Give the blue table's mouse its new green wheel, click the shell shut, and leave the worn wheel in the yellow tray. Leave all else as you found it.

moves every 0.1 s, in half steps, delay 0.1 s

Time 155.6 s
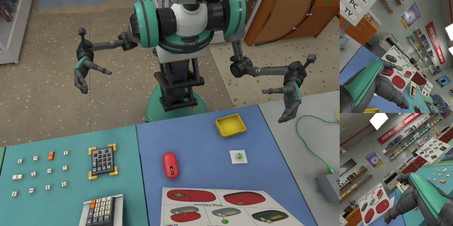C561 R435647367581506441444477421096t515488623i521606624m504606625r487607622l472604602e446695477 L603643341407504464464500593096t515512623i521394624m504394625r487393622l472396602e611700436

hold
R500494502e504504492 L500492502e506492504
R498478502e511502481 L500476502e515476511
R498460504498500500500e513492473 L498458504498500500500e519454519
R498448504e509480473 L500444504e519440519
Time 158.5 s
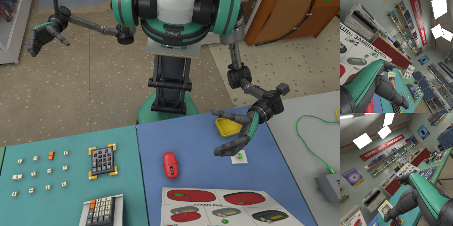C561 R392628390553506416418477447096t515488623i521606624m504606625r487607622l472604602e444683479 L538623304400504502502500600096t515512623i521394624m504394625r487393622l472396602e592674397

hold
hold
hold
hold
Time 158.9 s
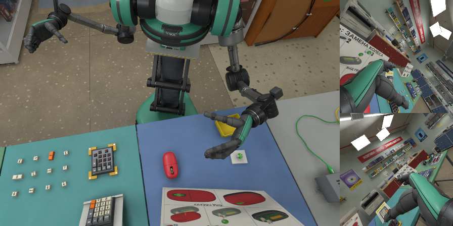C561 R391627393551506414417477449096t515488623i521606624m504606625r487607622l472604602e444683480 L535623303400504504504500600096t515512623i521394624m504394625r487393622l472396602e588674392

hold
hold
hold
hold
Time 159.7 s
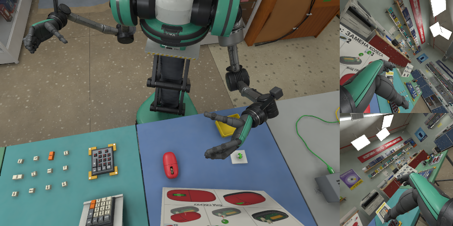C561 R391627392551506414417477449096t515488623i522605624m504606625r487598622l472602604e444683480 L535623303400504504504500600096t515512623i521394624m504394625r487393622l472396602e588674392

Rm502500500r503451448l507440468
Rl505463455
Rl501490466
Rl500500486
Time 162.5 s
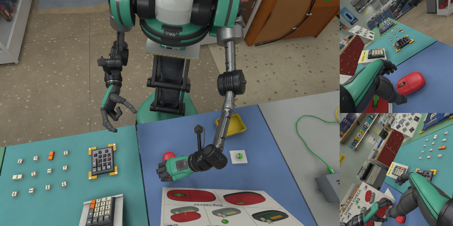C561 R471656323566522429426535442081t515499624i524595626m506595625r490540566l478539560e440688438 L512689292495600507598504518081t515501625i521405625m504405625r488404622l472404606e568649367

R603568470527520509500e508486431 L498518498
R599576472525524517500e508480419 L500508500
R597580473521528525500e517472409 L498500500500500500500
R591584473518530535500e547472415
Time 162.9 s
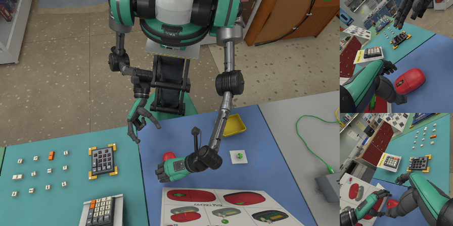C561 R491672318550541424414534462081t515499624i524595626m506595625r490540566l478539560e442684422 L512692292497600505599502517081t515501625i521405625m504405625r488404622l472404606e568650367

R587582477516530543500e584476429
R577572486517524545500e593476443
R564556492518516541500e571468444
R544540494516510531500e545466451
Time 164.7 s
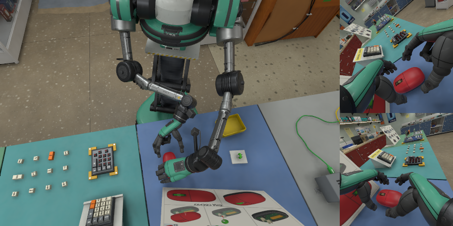C561 R508692307513565425402500483081t515499624i524595626m506595625r490540566l478539560e460668397 L512695292497600505598502519081t515501625i521405625m504405625r488404622l472404606e567651368

R501526484e493482482 L500534500
R502532494500498500500e491486488 L500528500
R500534498500498500500e493488490 L500522500
R500532500e496492492 L500514502
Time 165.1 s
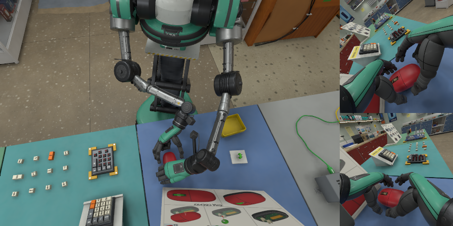C561 R508698304514565426402500482081t515499624i524595626m506595625r490540566l478539560e459665394 L512702291497600505598502519081t515501625i521405625m504405625r488404622l472404606e566652368

R500524502e498494494 L500508502
R500518502e498494496 L500504500
R500508500e498492494
R500504500
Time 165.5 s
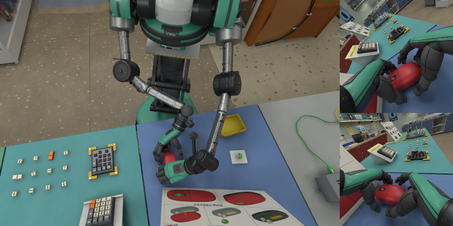C561 R508702304514565426402500481081t515499624i524595626m506595625r490540566l478539560e459664393 L512703292497600505598502519081t515501625i521405625m504405625r488404622l472404606e566652368

hold
hold
Rm500499500 Lt500501500i500502500l500501500
Rt500506500i500494500m500494500 Lt500495500i500507500m500506500r500506500l500505502
Rt500512500i500489500m500488500 Lt500489500i500512500m500512500r500512500l500510502
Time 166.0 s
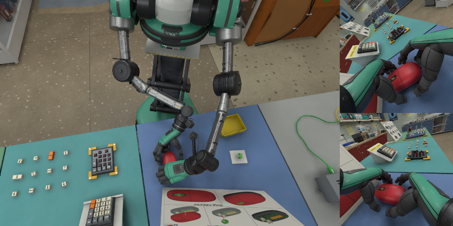C561 R508702304514566426402500481081t515499624i524594626m506595625r490540566l478539560e459664393 L512703292497600505598502519081t515501625i521406625m504405625r488405622l472406607e566652368

Rt500512500i500489500m500488500 Li500513500m500512500r500512500l500513501
Rt500511500i500489500m500488500 Lt500490500i500512500m500512500r500512500l500510500
Rt500505500i500494500m500497500 Lt500490500i500505500m500505500r500505500
Rt500508500i500498500m500497500r500500499l500500499 Lt500490500i500499500m500505500r500505500
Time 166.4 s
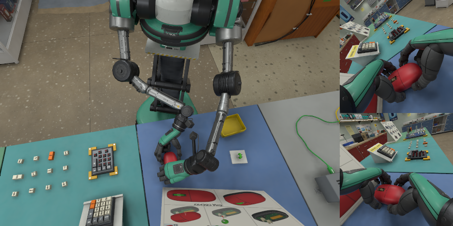C561 R508702304514566426402500481056t515510625i524581626m506581626r490540566l478539560e459664393 L512703292497600505598502519056t515492625i521421625m504420625r488420622l473421610e566652368

Rt501519498i499494499m500493498r500500497l501500497 Lt501495500i500504500m500499500r500504500l500502500
Rt502529494i499488498m500487496 Lt501485498i500511499m500503499r500504500
Rt502527495r500500497l501501497 Lt502474496i500517498m500506499
Rt502529494i499484498m500483496r500500497 Lt502473495i499517497m500507498
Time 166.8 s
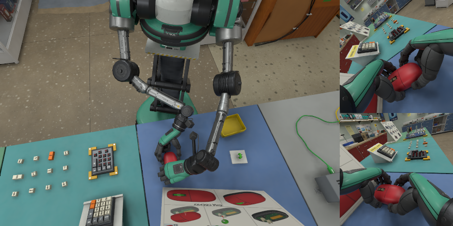C561 R508702304514566426402500481053t515513624i524581625m506581625r490540564l479539557e459664393 L512703292497600505598502519053t515489624i521420625m504421625r488424622l473423609e566652368

Rr500500497l500500498 L500502500t502471494i499521496m500510498r500503500l500503500
Ri498484498r500500497l500500498 L500508500r500504500l500504500
R500498500i498485498r500500497l500500498
R500496500e498492494 Lt502472495i500520497r500502500
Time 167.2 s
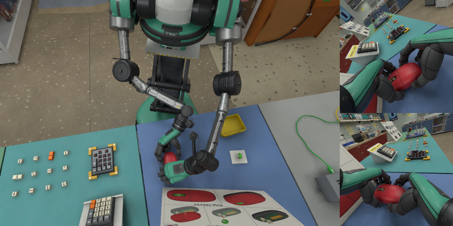C561 R508702304514566426402500481053t515513625i524580625m506581625r490540560l479540554e458664393 L512703292497600505598502519052t515488624i521421625m504422625r488428622l473426609e566652368

R500492500r500501497l500501498e495488490 L500508500t502474496i500519497m501508499
R500488500e493486488 Lt502475496i499518497
R502486500e493488488 Lt502477497i499516498m500507499
R502486502r499501499l500501499e493486488 Lt501478497i499515498m500506499
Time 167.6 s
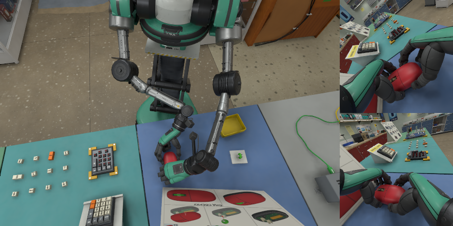C561 R508701304514565426402500482053t515513625i524580625m506581625r490541557l478541552e457661391 L512703291497600505598502519052t515489624i521421625m504423625r488429622l473427609e565652368

R500492500 Lt502479497
L502510502500500500500t502480498
Rm499485497r500502499
hold
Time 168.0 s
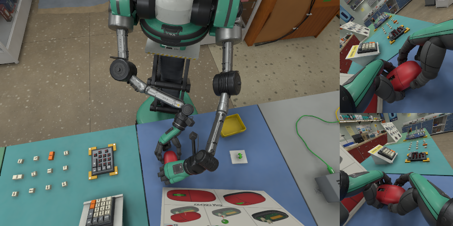C561 R508699304514565426402500481053t515513625i524580625m506581625r490542556l478542551e457660390 L512703291497600504598502519052t515489624i521421626m504423625r488429622l473427609e566652368

hold
L502508500t501486499i500510499m500504500
L502506500t500496500i500503500m500501500
L502504502t500501500i500499500m500499500r500499500l500499500
L502502502t500501500i500499500m500498500r500498500l500498500
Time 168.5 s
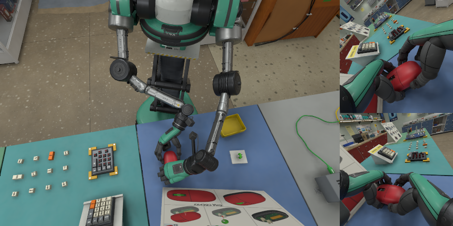C561 R508699304514566426402500481053t515513625i524580625m506581625r490543556l478542551e457660390 L512703291497600504598502519054t515490624i521421626m504423625r488429622l473427609e566652368

Lt500501500i500498500m500498500r500497500l500497500
L502498500t500502500i500498500m500497500r500497500l500497500
L500486500t500506500i500494500m500492500r500492500l500492500
R500496500 L500470500t500510500i500490500m500485500r500485500l500485499
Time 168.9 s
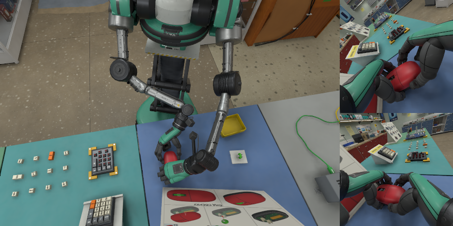C561 R508700304514566426402500481053t515513625i524580625m506581625r490543556l478542551e457660390 L512703292497600505598502519057t515491624i521418626m504420625r488426622l473424609e566652368

R500490500 L500452500t500509500i500489500m500487500r500484500l500484498
R500480502 L502442500r500486500
R500470502 L500442500l500495498
R498462504 L500450500
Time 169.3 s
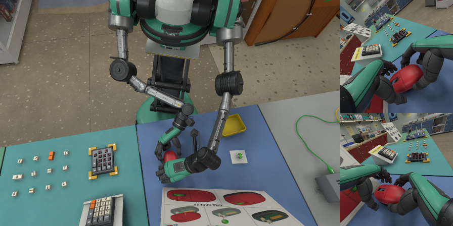C561 R508698304514566426402500482053t515513625i524580625m506581625r490543556l478542551e456660390 L512695292497600504598502519081t515502624i521406626m504405625r487408622l473406608e568651368

R495466512 L500468500t500499500
R493474526 L500484500
R491488549e468506506 Ll499498499
R488494565500496500500
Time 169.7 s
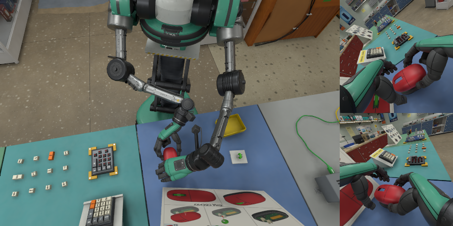C561 R507691307514566426402500481053t515513625i524580625m506581625r490543556l478542551e452659390 L512688292497600505598502519081t515501624i521406626m504405625r487405622l473406607e568649367

R484500569500490502500
R483500561500482500500
R488500541500482500500
R493500522500484500500
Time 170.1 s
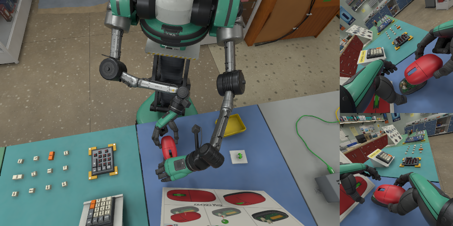C561 R504691320521566428404500473053t515513625i524580625m506581625r490543556l478542551e441662394 L512688292497600505598502519081t515501624i521406626m504405625r487405622l473407608e568649367

hold
R500500504e496506506
hold
hold
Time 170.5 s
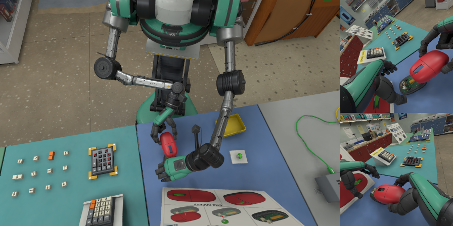C561 R504691322524566429405500468053t515513625i524580625m506581625r490543556l478542551e439663395 L512688291497600505598502519081t515501624i521406626m504405625r487405622l473407608e568649367

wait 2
R500500500
Lt500501500i499498500m500506499r500501500
Lt500505500i497494500m500527492r500518497l500503501
Lt501508499i496491498m501546470r501544482l503532499
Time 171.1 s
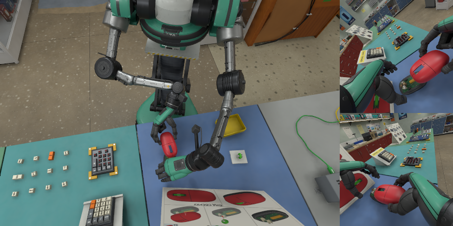C561 R504691322524566429405500468053t515513625i524580625m506581625r490543556l478542551e439663395 L512688292497600505598502519080t514502624i520404626m504410624r487406622l473407608e568649367

Lt501509499i496492498m502541455r502550458l506552479
Li497495498m501521461r502531453l505545455
Lm501505480r501511466l502518455
Lm501501493l500500476
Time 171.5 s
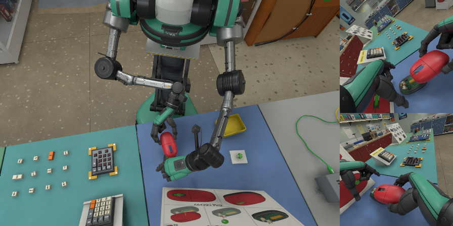C561 R504691322524566429405500468053t515513625i524580625m506581625r490543556l478542551e439663395 L512688292497600505598502519071t515512623i516395624m506456578r489459575l479463575e568649367

Lr500500496l500499494
Lr501500498l501500498
Rt501530493m501484496
Lt500497501i500501500r500500499l500499498
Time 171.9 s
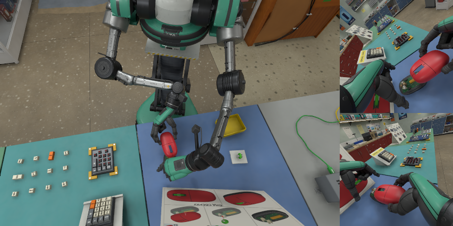C561 R504691322524566429405500468052t515513625i524580625m506581625r490543556l478542551e439663395 L512688292497600505598502519070t515512623i515398625m506457574r490460567l479461561e568649367

R494498496 L500500500500496500500t500490501i500506500
R486498493500502500500e494508506 L502500500502492502500t500485501i500511500
R469498484500506500500e491514515 L506500500508486508500t500487500
R453498475500508500500e483510515 L508500500513478511500t500489500i500510500
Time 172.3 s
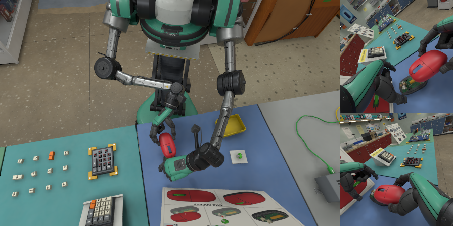C561 R501691321523566428405500470053t515513624i524580625m507581625r490543556l478542551e438664396 L512688292495600507597504524050t516497624i515409625m506457574r490460566l478461560e569650367

R434496464498510500500e472498510 L510502497517466515500t499488500i499512500
R422496458498512500500e466490506 L512504499521456519500t500487500i500512500
R426496460498512500500e470488504 L514504499523452523500t500489500i500511500
R440496467500510500500 L514502499525450525500t500498500i500503500
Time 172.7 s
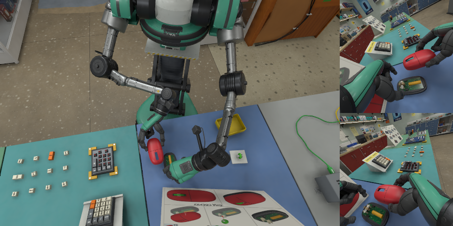C561 R486690313517565426403500477052t515513624i524580625m507581625r490543556l478542551e432663398 L514688291479596517586510551028t515483625i515423625m506457574r490460566l478461560e574656371

R461498480500506500500 L514504499525450525500t500490498i501512498m500500498r500500498l501500498
R477498489500504502500 L516504501525450523500t500499500i500503500m500499500r500500499l501500500
R492498496 L516504501525450523500i500501500m500500501
Rt503530494m499484496 L516504501525448523500t501491499i501508499m500500499r500500499l500500499
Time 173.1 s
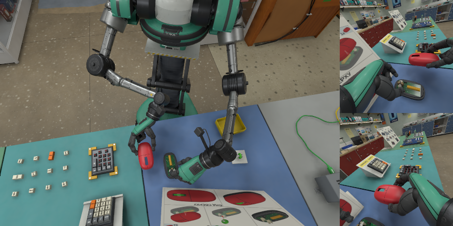C561 R481690310515566426402500480052t515513624i524580625m507581625r490543556l478542551e430662398 L516689292459589522564511576021t515479624i516429625m506456573r490460565l479461559e578661375

L516506501525448525500t500499500i500499500m500500501r500500501l500500501
L514506503525450525500l500500501
L514504503525450523500
L514504503525450523500
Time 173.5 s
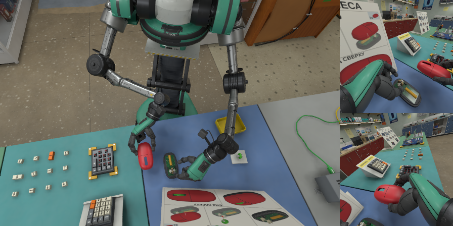C561 R481690310515566426402499480053t515513624i524580625m506581625r490543556l478542551e430662398 L519689292436575517528502596021t515478624i516428625m506456574r490460566l479461560e582671385

L514504503525450523500
L512506505525450523500
L510504503521454521500e504526534
L508504504519462519500
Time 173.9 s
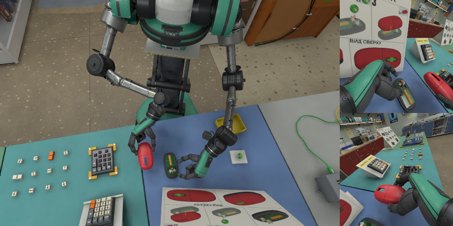C561 R481690310515566426402499480053t515513624i524580625m506581625r490543556l478542551e430662398 L521690292423563506498489599021t515478624i516428625m506456575r490460566l479461560e583675391

L506502502515472513500
L504500502509482510500
L500500502504490504500
hold
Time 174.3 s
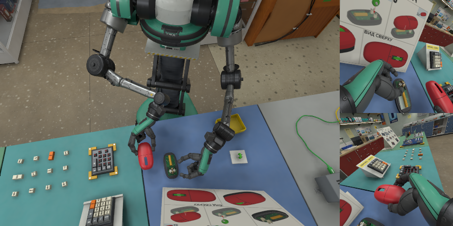C561 R481690310515566426402499480053t515513624i524580625m506581625r490543556l478542551e430663398 L522690292417556496481479596021t515478624i516428625m506456575r490460566l479461560e583679397

L500500500
hold
hold
L496500500
L490500501
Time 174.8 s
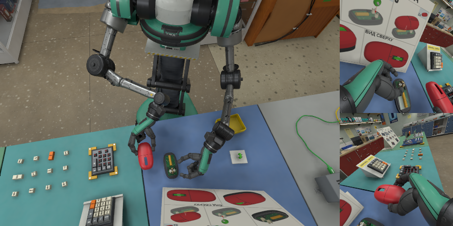C561 R481690310515566426402499480053t515513624i524580625m506581625r490543556l478542551e430663398 L521690292418556496481479596021t515478624i516428625m506456575r490460566l479461560e583679396

L480500499
L472502498500502500500
L468508496
L472516496
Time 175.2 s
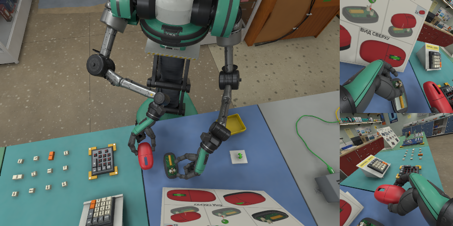C561 R481690310515566426402499480053t515513624i524580625m506581625r490543556l478542551e430663398 L516691292417556497482479596021t515478624i516428625m506456575r490460566l479461560e580679395

L482524497
L490528501
L496530502
L498524500
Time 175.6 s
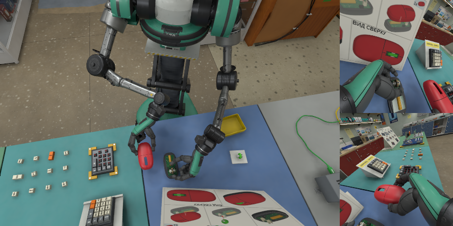C561 R481690310515566426402499480053t515513624i524580625m506581625r490543556l478542551e430663398 L514696291417556497482479596021t515478624i516428625m506456575r490460566l479461560e578680396

L500516500
L500510500
hold
hold
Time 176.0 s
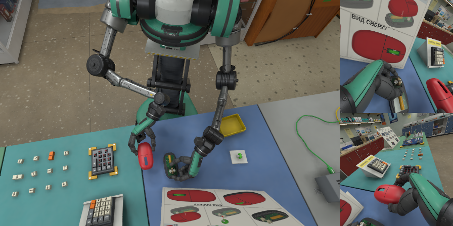C561 R481690310515566426402499480053t515513624i524580625m506581625r490543556l478542551e430663398 L514699291417556496482479596021t515478624i516428625m506456575r490460566l479461560e577680396

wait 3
L500498500
hold
hold
Lt500495500i500504500
Lt500489500i500510500
Lt500489500i500511500
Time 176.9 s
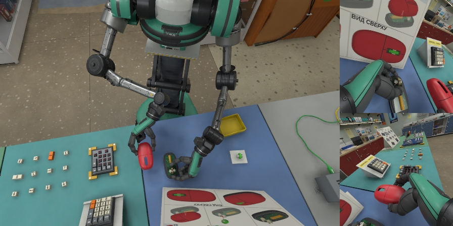C561 R481690310515566426402499480053t515513624i524580625m506581625r490543556l478542551e430663398 L514699291417556496482479596015t515474624i516432625m506456575r490460566l479461560e577680396

Lt500499500i500501500
Lt500496498i500504498m500500498r500500498l500500498
Lt501491497i501509497m500500497r500500497
L498494500t501490497m500500497r500500497l501500497
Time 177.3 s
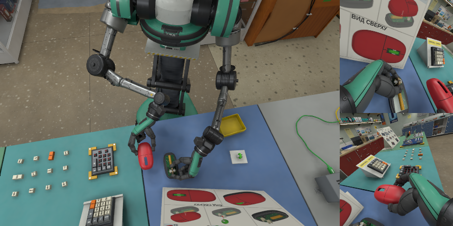C561 R481690310515566426402499480053t515513624i524580625m506581625r490543556l478542551e430663398 L514699291417556496482479596011t515471624i515435625m506456574r490460565l478461559e577680396

L500486500t501490498i502510498m500500497r500500497
L500472500m500500497r500500497l501499497
L500458500m500500497r500500497
L504456504i501510497m500500497r500500497l500500498
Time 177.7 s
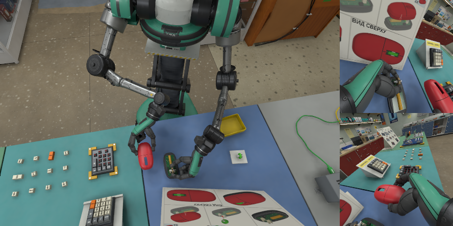C561 R481690310515566426402499480053t515513624i524580625m506581625r490543556l478542551e430663398 L514694291417556496482479596010t515470624i516435625m507456569r490460561l479460555e578679395

L513464509t501490497m500500497r500499497l500500498
L527480523500502496500
L544490536500504492500m500500497r500499498l500499498
L567498552501506486500
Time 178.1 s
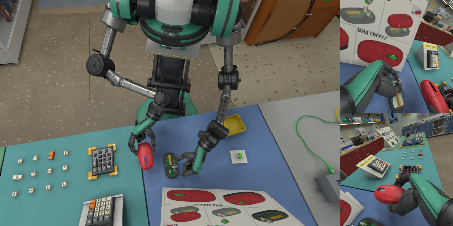C561 R481690310515566426402500480053t515513624i524580625m506581625r490543556l478542551e430663398 L519689295419559497482480596010t515470624i516436625m507456566r490459558l478460553e582680397

L584498567501506484500
L596498577501506482500m500499498r500499499l500499499
L599498581501508482500
L601498581501508480500
